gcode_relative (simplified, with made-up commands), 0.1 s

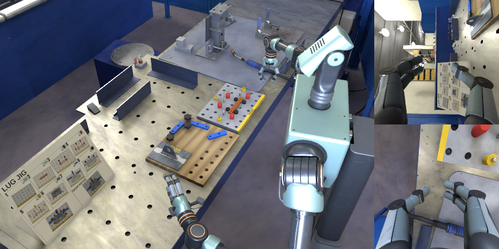R 258 -794 81, -4 6 -100, 100 -1 -4, 27, tips 0 -23 146, 12 22 146, -12 22 146. L 500 199 256, 65 -76 2, 5 2 -100, 55, tips 0 37 145, 12 -35 146, -12 -35 146. Base. Camera 168 953 1283, 24 -70 -67, -96 -29 -3

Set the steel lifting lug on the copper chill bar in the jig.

T1 G91 G1 X0.0 Y0.0 Z0.0 A0.0 B0.0 C0.0 S28.1
T2 G91 G1 X0.0 Y0.0 Z0.0 A0.0 B0.0 C0.0 S55.5
